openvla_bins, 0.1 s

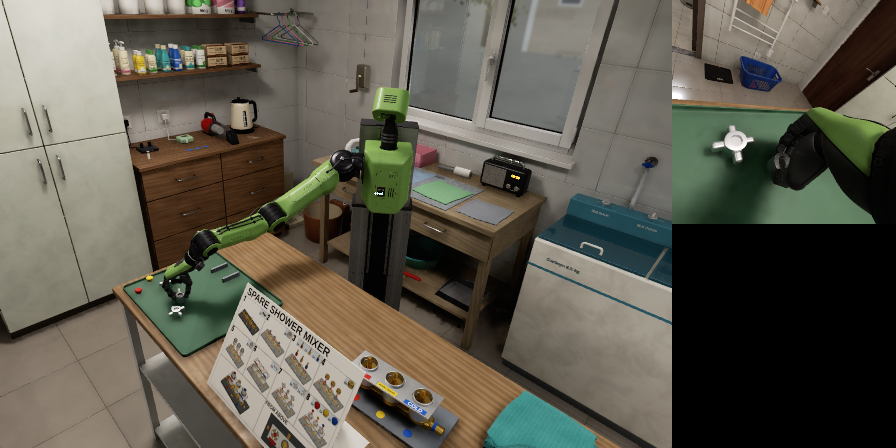R -527 237 1472, -4 88 47, -100 -3 -3, 24, tips 15 25 124, 24 63 125, 7 66 125, -10 40 66. Base. Camera 1775, 3 -88 -47

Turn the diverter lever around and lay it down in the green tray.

128 127 128 128 128 128 21 128 128 128 128 128 128 128 128 128 128 128 128 128 128 128
